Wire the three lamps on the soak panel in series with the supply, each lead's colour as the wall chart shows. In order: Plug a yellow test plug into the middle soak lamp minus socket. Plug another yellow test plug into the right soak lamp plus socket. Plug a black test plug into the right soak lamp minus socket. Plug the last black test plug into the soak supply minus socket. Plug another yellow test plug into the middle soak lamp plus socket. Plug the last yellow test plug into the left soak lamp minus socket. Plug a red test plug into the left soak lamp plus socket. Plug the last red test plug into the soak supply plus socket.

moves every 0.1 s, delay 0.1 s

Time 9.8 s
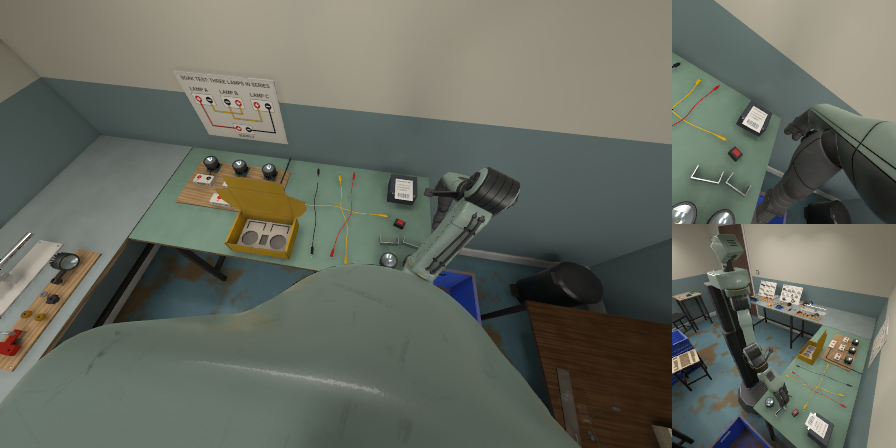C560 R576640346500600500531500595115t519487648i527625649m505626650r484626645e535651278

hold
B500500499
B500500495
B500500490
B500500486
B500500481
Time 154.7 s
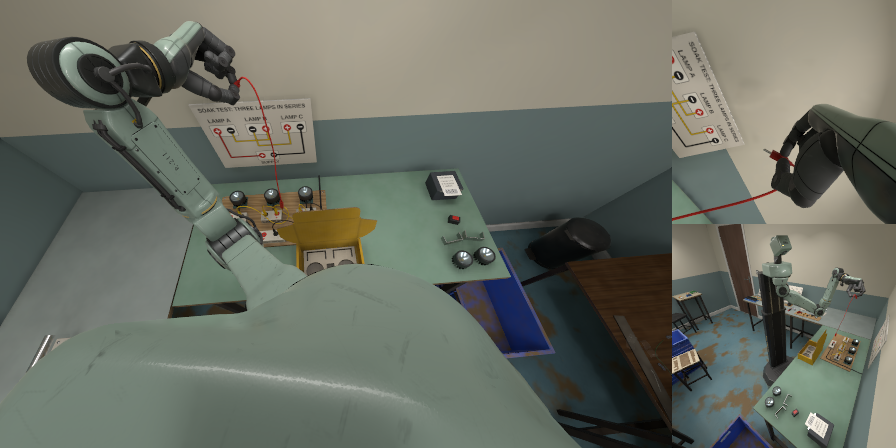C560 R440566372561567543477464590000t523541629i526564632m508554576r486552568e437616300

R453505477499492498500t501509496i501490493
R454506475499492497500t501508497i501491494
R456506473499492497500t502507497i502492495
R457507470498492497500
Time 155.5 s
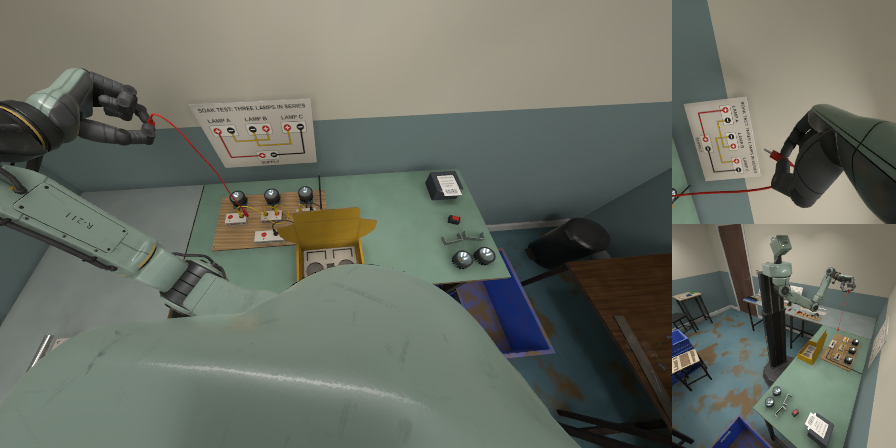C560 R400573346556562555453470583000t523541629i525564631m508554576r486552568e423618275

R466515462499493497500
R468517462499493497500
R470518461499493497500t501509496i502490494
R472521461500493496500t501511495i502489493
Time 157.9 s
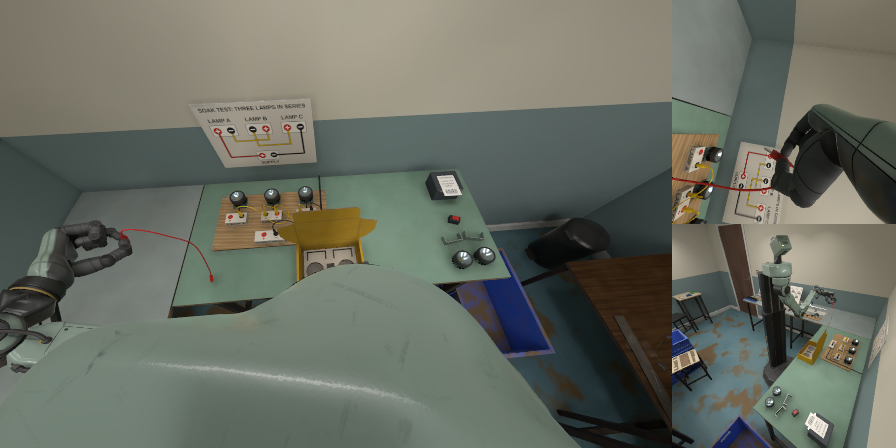C560 R370624314547547574420487559000t524541629i525564631m508554575r486552567e441643249

R510529541501497496500t501510496i502490494
R511527545501497497500t501512494i502488492
R511525546502498498500t502513493i503487491
R512524546502498498500t502515493i501485490
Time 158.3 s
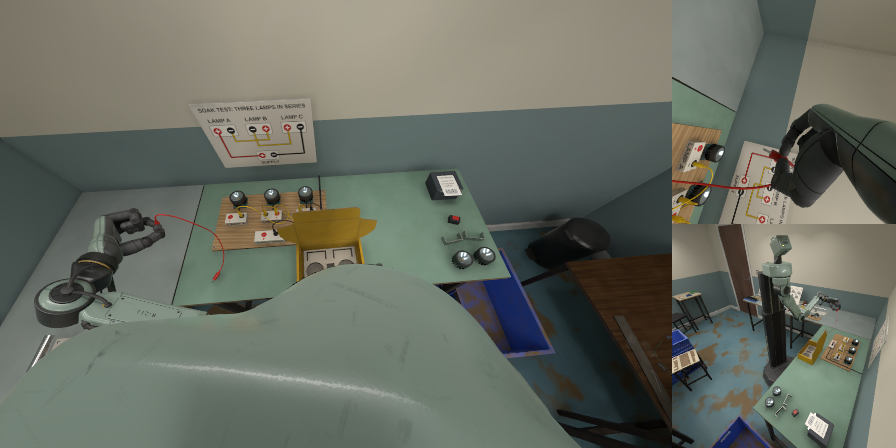C560 R374636333547543577418490556000t523541629i529564631m508554576r486552568e449648256

R511524546501497497500t502516492i499484489
R511524545501496496500
R511527543502495496500i503484489
R511530540502495497500
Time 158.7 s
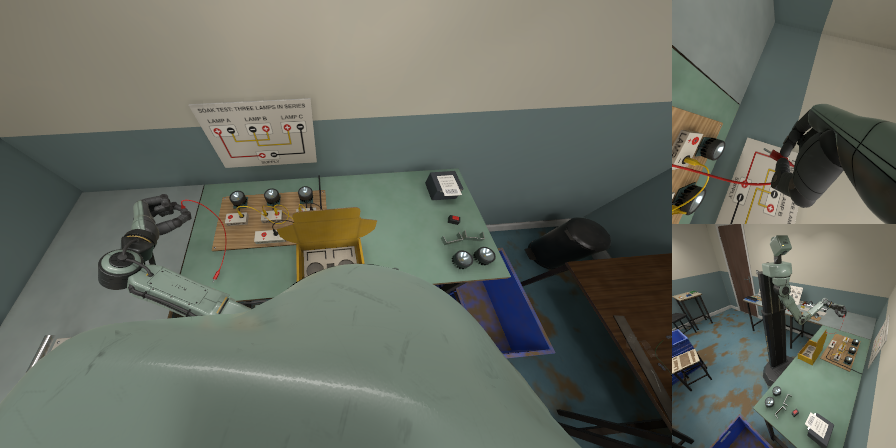C560 R379648354546539580415494552000t523541629i526564631m508554576r486552568e455650262

R510533536501496498500
R508536531501497498500
R506537527501497498500
R506535524501495498500
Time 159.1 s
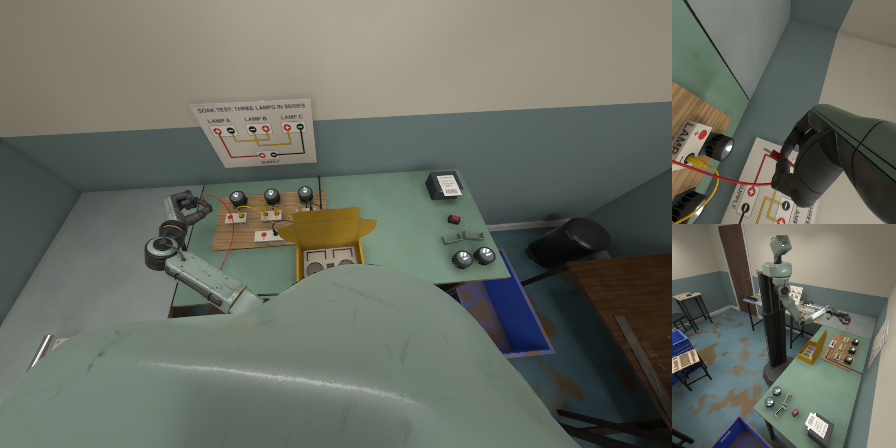C560 R383663368544536582412497548000t523541629i525564631m508554576r486552568e459651266

R506533521501495497500
R505531517501496498500
R503529513500497499500
R501525509500498499500
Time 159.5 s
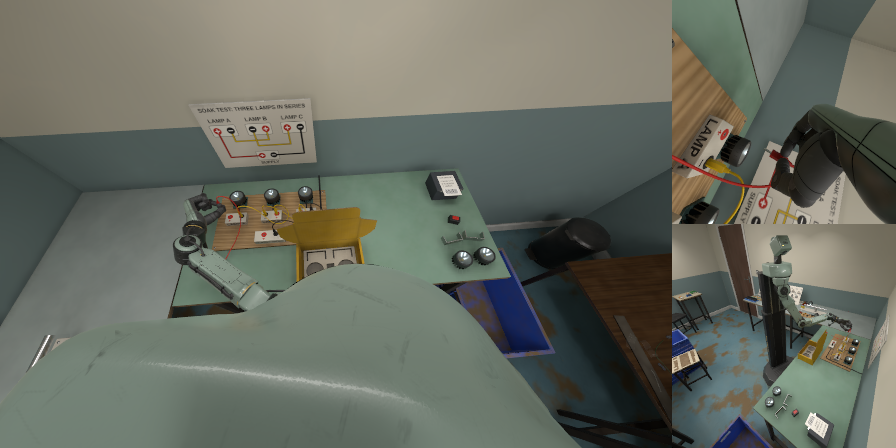C560 R385678376541534585410500543000t523541629i525564631m508554576r486552568e462651269

R500521506
R500519503500499500500t502515492i503485490
R500517501t502511495i502489493m500500499r500500499
R500513500t501507497i501492495
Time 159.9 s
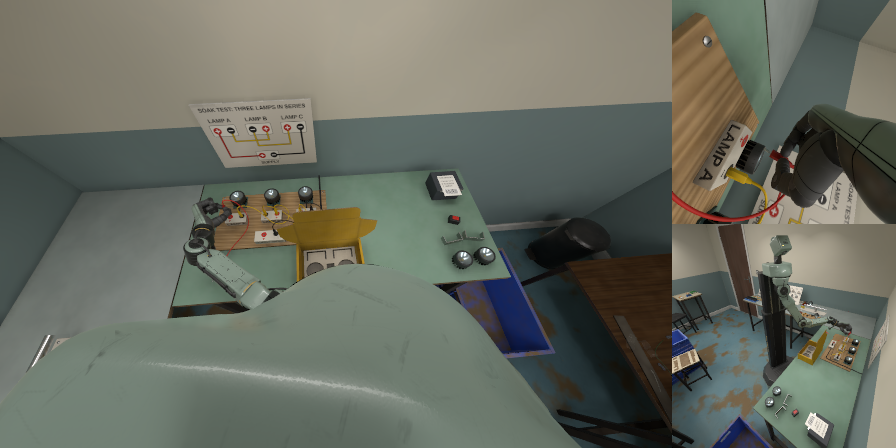C560 R385686378540534585409500542000t523541629i525564631m508554576r486552567e461651270

R500509500
hold
hold
hold
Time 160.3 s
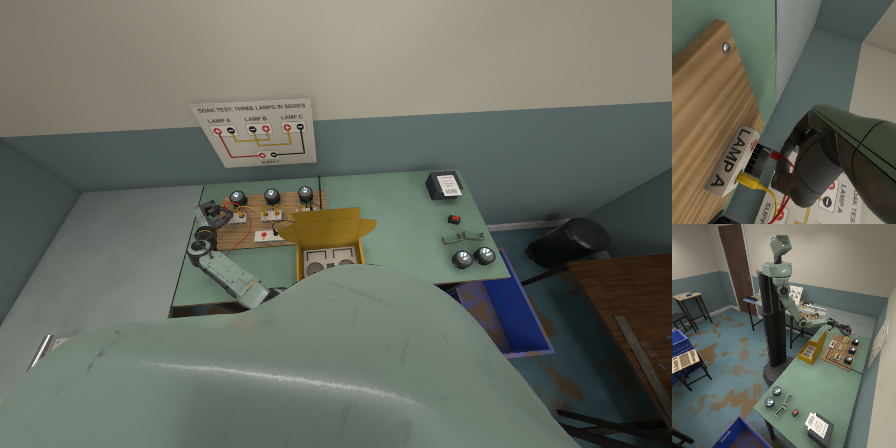C560 R385689378540534585409500542000t523541629i525564631m508554575r486552567e461650271

hold
R500507498501500497500
R500512497503500495500
R500510498
R500506500
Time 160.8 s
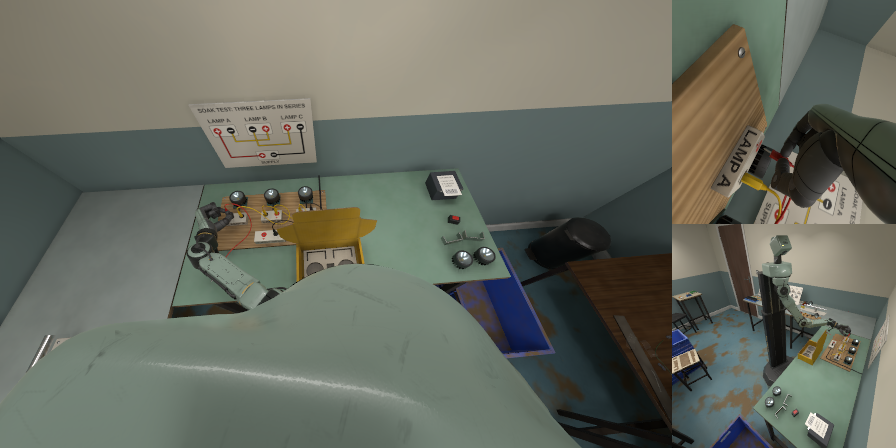C560 R385692377541530586409503542000t523541629i525564631m508554575r486552567e459650271

R500504500
R500504500
R499504500
R499505499t501509496i502490494m500500501r500500501
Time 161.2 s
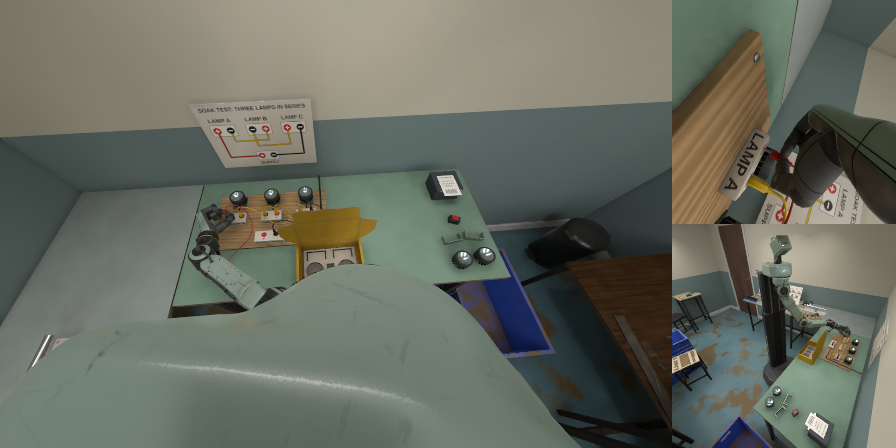C560 R385694377541530586409503542000t523541629i525564632m508554575r486552567e458649271

Rt501511495i502489493
Rt502512494i503488492
Rt502514493i503486491
Rt503515492i504485490
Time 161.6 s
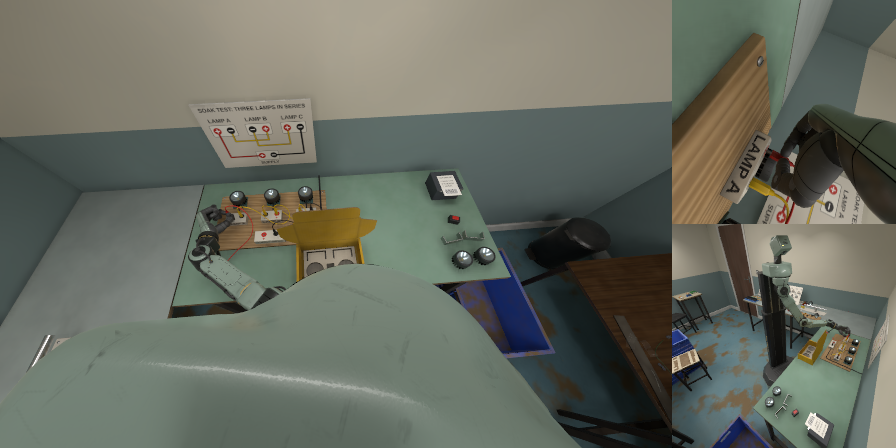C560 R384694377541530586409503542000t523541629i525564632m508554576r486552568e458649271

Rt503518490i504482487
R500503499t503519489
R500505499i504481486
R500506499
R501506499
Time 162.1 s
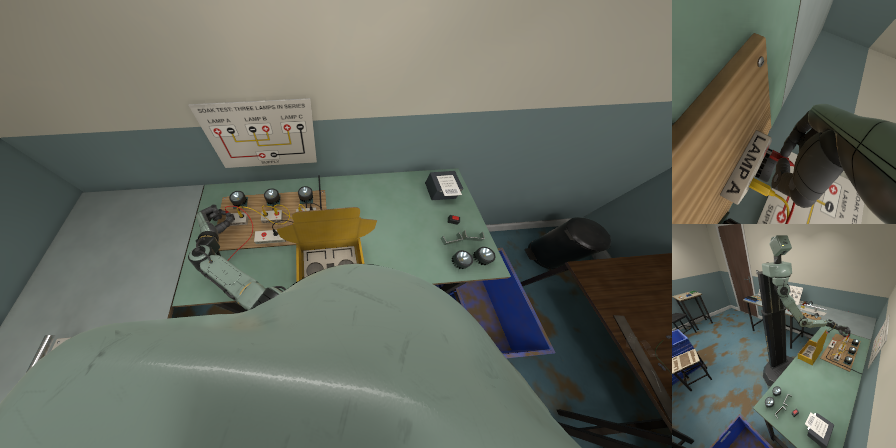C560 R384695377541530586409503542000t523542629i525564632m508554576r486552568e458649272

R502507499i504481486
R502508499
R502509499499500499500
R502510499
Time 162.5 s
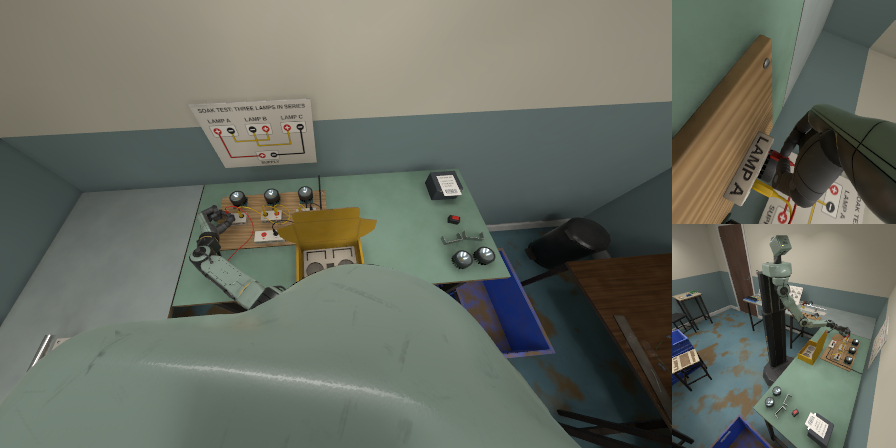C560 R384696378541529586409503542000t522542629i525564632m508554576r486552568e457649272

R503511499
R503511499
R503510499
R503511499
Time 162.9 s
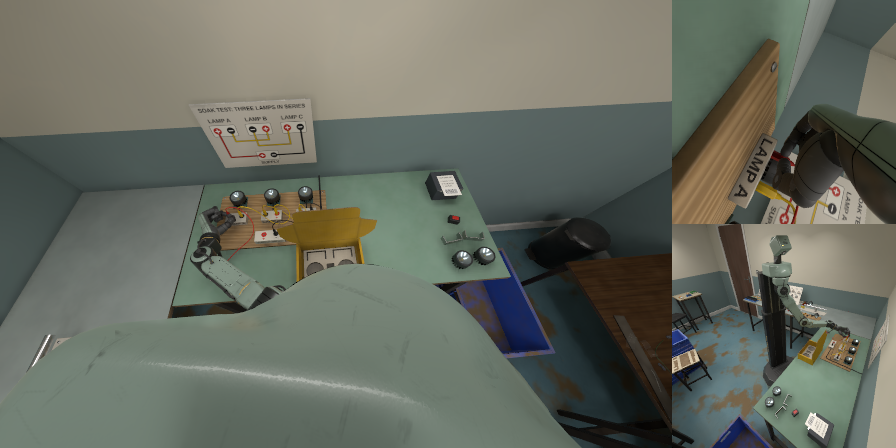C560 R384697378541529586409503542000t522542628i525564632m508554576r486552568e457648272

hold
hold
R502508500
R502505500
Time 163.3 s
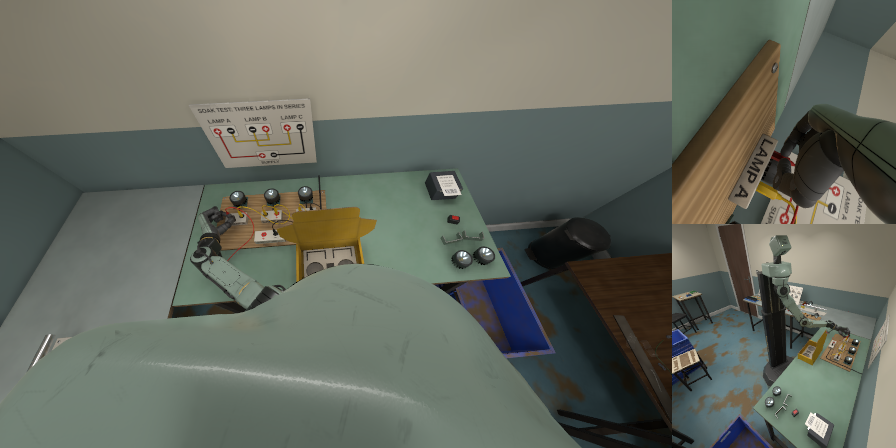C560 R384697378541529586409503542000t521542628i525565632m508554576r486552568e457648273

hold
R501505500
hold
hold
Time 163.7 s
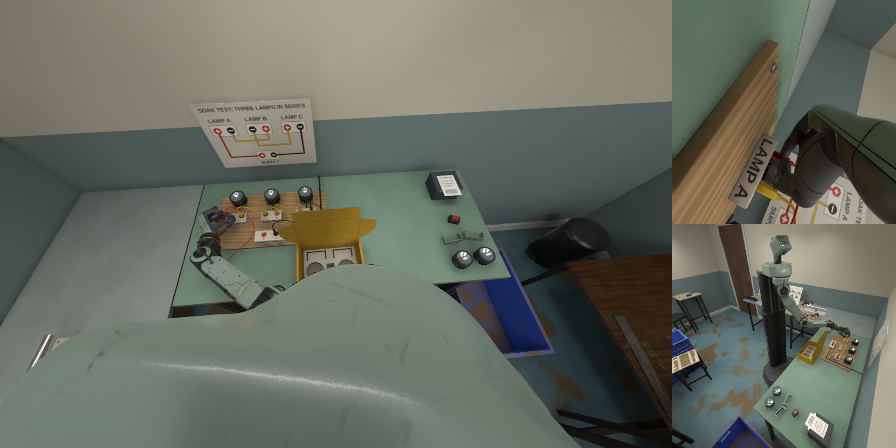C560 R384697378541530586409503542000t521542628i525564632m508554576r486552568e457648272

R501502499t501510495i502490494
R501500499t500500501i500499500
R501499498t500499500i500501500
R500498497t500499500
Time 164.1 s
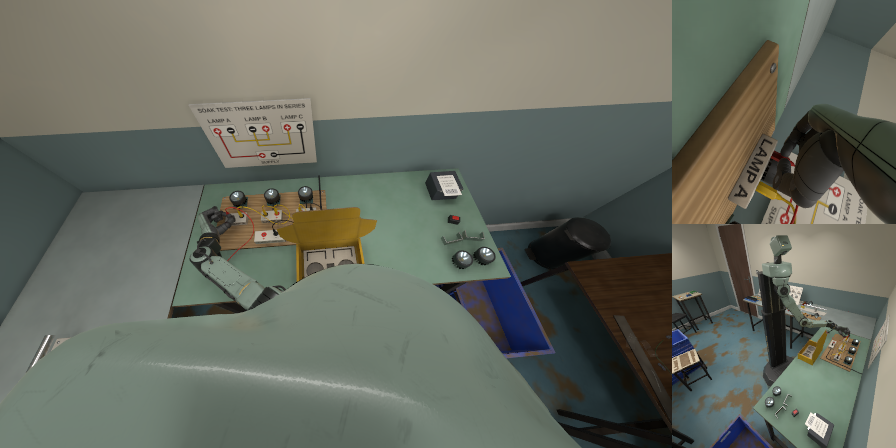C560 R384697377541530586409504542000t521541629i525565632m508554576r486552568e458649271

R497495492t500499499i500501499
R494489487499500501500t500498499
R493478484496500502500t500495500i499504499m500500501r500499501
R494469484492501504500t501492501i499510499m500499506r500498505
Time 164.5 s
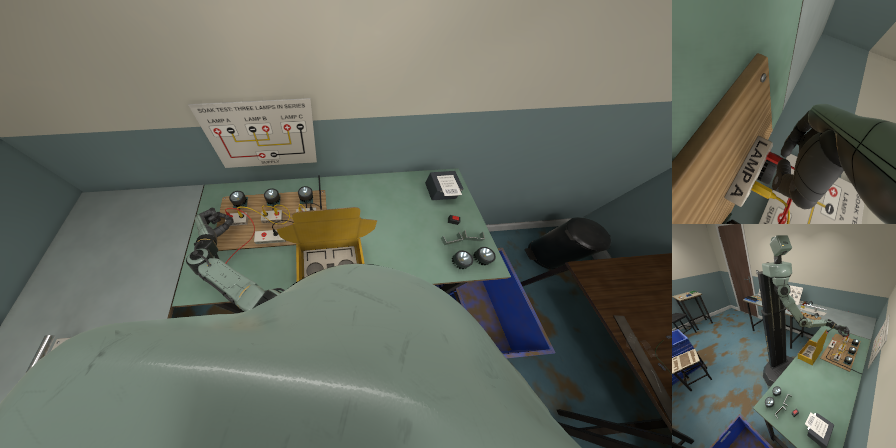C560 R383694372541532586409504542002t521539628i525567631m508554576r486552568e459650268

R496475478487501508500t501490502i499512499m500498509r500497508
R497487471482502511500t501490501i499512499m500498509r500497508
R499498467479502512500t500491500i499510500m500500507r500499506
R500505466477500512500t500495499r500500504
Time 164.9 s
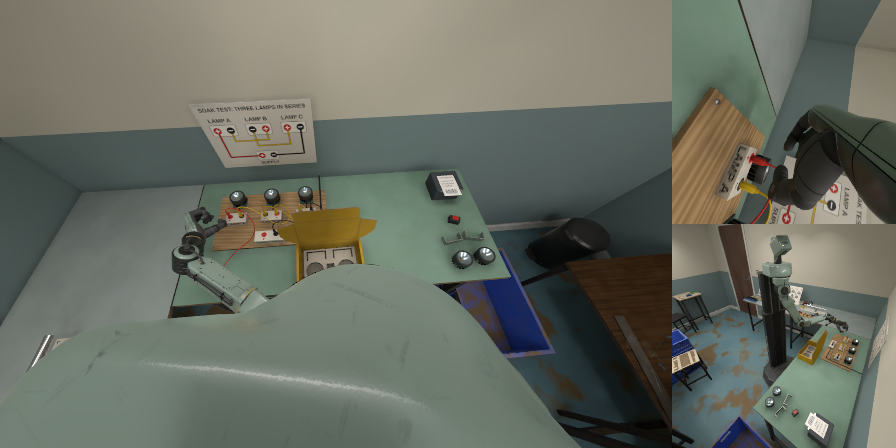C560 R380686361536555575410501543020t522527630i523581630m508552586r487548577e464653265

R502510467475499512500t500499499
R503511468474499512500t500502500
R504512468474499512500m499500501
R504512469475498511500t500502500
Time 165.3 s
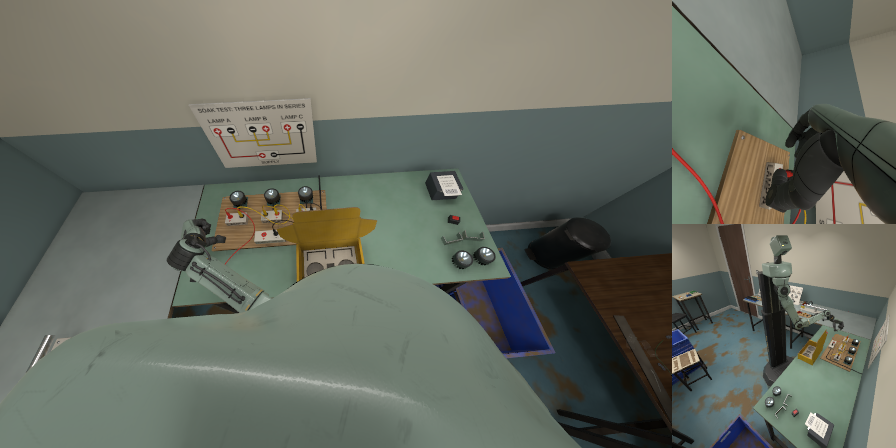C560 R381691345522584550409500541024t522526629i523586630m508553589r487549579e470656263

R505513471475498510500
R505513473476498510500
R505512476478498509500
R505511479480498508500
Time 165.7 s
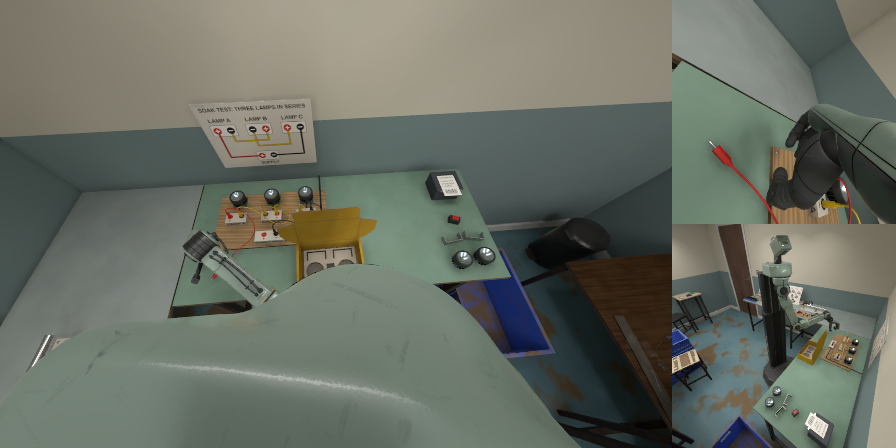C560 R382697330507598517407500537023t522527629i523586630m507553590r487549579e476658263

R504510482481498507500
R504510484483498506500
R504508488486499505500
R503505491489499504500
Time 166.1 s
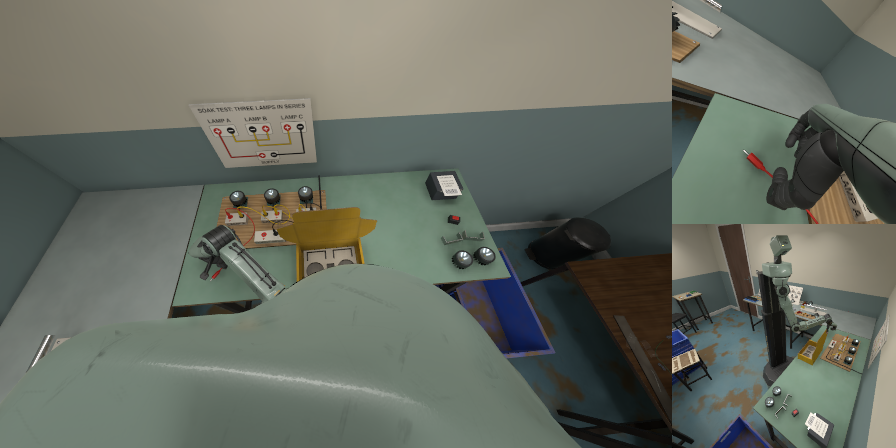C560 R383701321496600491406500534023t522527629i523586630m507553590r487549579e479658264

R502503495493500502500
hold
hold
hold
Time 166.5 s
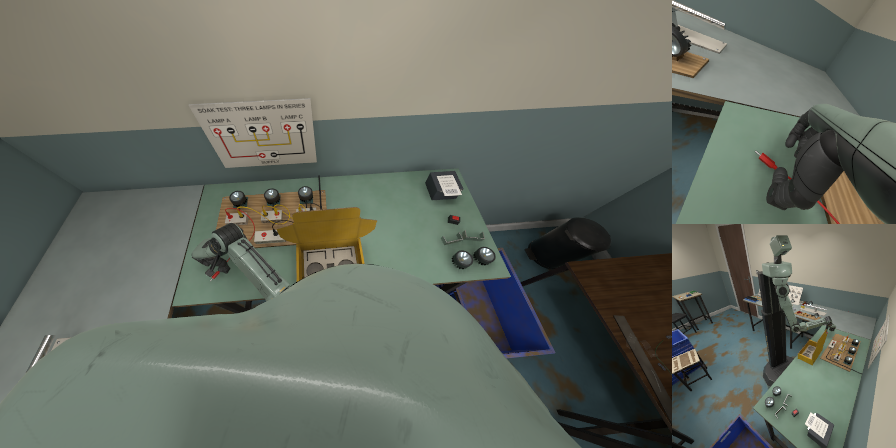C560 R384702319494598483406500534023t522527629i523586630m507553590r487549579e479658264

R499504498500504500500t500503500i500497500
R498508495500509500500t500505500i500495500
R497511494501512500500i500495500
R498512494501512500500i501495500
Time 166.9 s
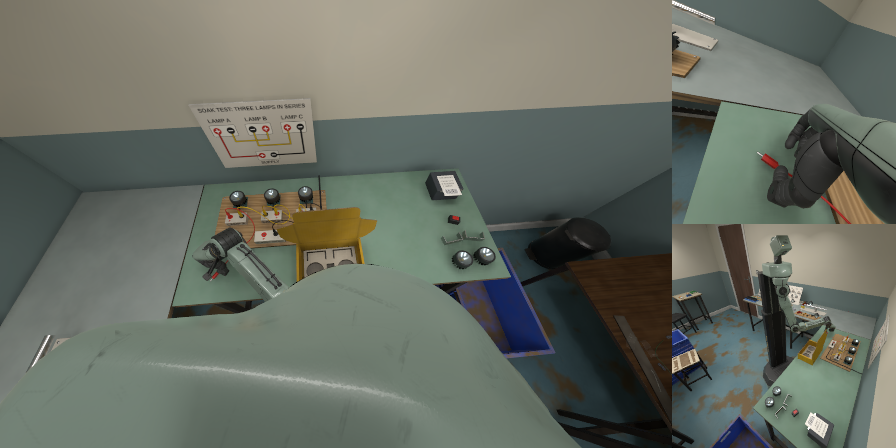C560 R383705318492598484411500545017t522531629i523581630m507553590r487549579e481659261

R499513495500508500500t500502500i501495500
R499514498500504500500t500502500i501495500
R500513499t500503500i500495500
R500511499t500503500i500495500
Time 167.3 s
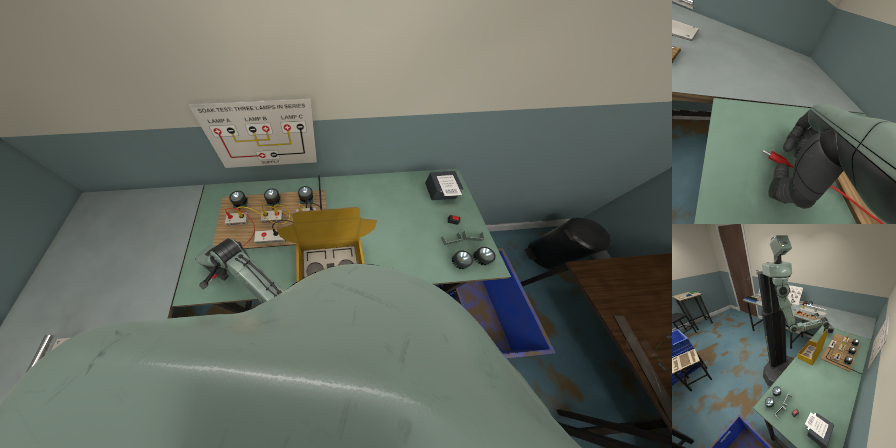C560 R382711316491598485415500552011t522534629i524575631m507553590r487549579e482660259

R500506500t500503500i500495500
Rt500503500i501495500
Rt500503500i501495500
Rt500503500i501495500
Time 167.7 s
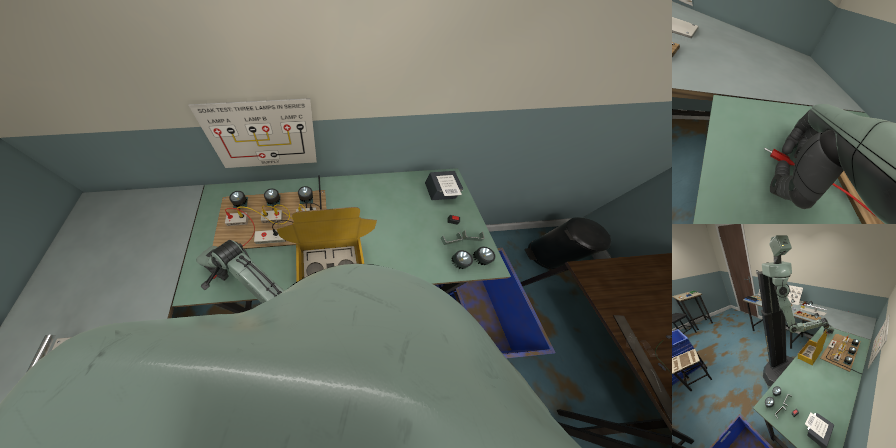C560 R382712317491598485415500552004t523538628i525569630m507553589r487549579e482660259

Rt499503501i500496501
R501503499t499498501i499500501
Rt500502499i500498498m500500499r500500499
Rm501500497r500500498
